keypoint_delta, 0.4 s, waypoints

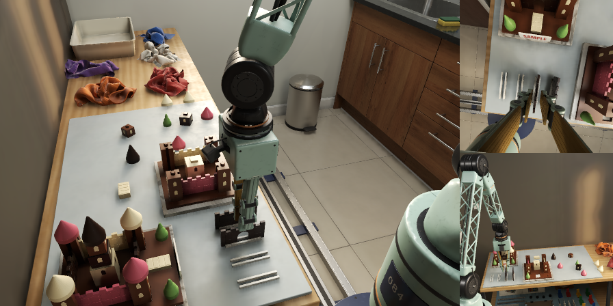R 32 580 542, 0 100 1, -28 -1 96, 21. Base. Camera 1454, 0 60 80, 100 0 0

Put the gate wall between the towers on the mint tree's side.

R499531501501501498501501498 B500500500
